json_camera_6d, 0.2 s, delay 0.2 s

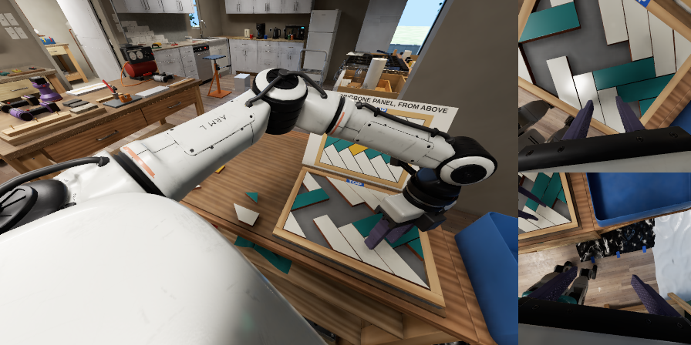R 402 247 85, 0 74 67, 70 48 -53, 128. L 313 173 450, 0 74 67, 97 -17 19, 53. Base. Head 46 42. Camera 493, 0 -74 -67
{"right": {"position": [0.402, 0.247, 0.085], "rotation": [0.717, -0.466, 0.518, 0.697, 0.480, -0.533], "gripper": 0.128}, "left": {"position": [0.313, 0.173, 0.450], "rotation": [-0.256, -0.649, 0.716, 0.967, -0.171, 0.190], "gripper": 0.053}, "base": [0.000, 0.000, 0.000], "head": [0.800, 0.733]}

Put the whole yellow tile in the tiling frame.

{"right": {"position": [0.401, 0.247, 0.085], "rotation": [0.717, -0.466, 0.517, 0.697, 0.480, -0.533], "gripper": 0.128}, "left": {"position": [0.231, 0.108, 0.482], "rotation": [0.115, -0.662, 0.741, 0.993, 0.077, -0.085], "gripper": 0.056}, "base": [0.000, 0.000, 0.000], "head": [0.799, 0.733]}
